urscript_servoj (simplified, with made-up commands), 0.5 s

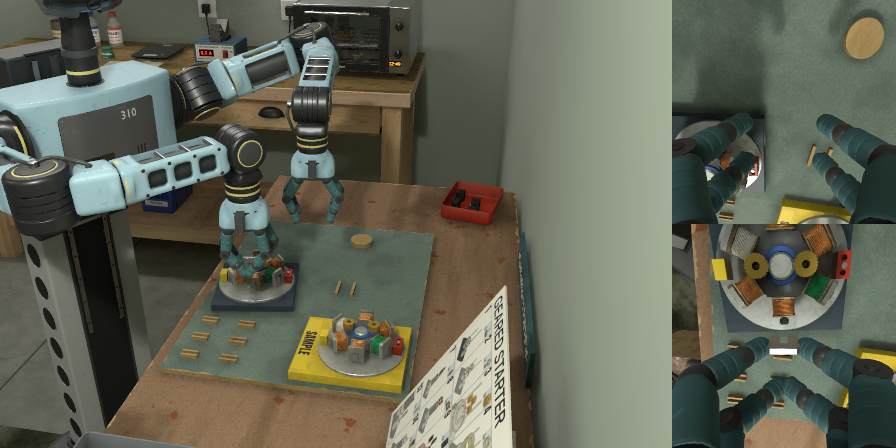R joints 93 8 -88 86 -87 93 -141, 439 44 113, 0 -1 -100, 78 63 -1, 18, tips 19 -17 130, 19 17 130, -19 5 130, -19 -4 131. L joints 128 63 -124 121 -76 82 94, 404 247 128, 0 -2 -100, 75 67 -1, 49, tips 18 33 131, 19 -32 131, -19 -33 131, -19 33 131. Torso joints 669. Base. Camera 1252 -618 733, -60 66 -46, 74 67 -1
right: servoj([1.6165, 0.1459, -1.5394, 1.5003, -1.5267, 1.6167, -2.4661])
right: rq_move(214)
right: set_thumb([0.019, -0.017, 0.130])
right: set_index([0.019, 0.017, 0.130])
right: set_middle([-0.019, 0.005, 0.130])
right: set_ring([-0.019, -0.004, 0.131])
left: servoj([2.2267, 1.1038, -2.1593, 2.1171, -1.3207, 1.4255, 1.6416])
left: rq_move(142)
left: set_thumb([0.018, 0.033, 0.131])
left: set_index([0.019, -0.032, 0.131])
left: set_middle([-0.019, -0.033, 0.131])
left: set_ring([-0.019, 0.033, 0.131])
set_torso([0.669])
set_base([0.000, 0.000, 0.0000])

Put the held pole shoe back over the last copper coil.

right: servoj([1.5899, 0.1220, -1.5586, 1.4950, -1.5503, 1.5814, -2.4663])
right: rq_move(247)
right: set_thumb([0.018, 0.013, 0.114])
right: set_index([0.018, -0.026, 0.097])
right: set_middle([-0.019, -0.033, 0.095])
right: set_ring([-0.019, 0.036, 0.093])
left: servoj([2.2133, 1.1978, -2.1378, 2.1293, -1.3651, 1.4865, 1.5880])
left: set_index([0.019, -0.033, 0.131])
set_base([0.000, 0.000, 0.0001])
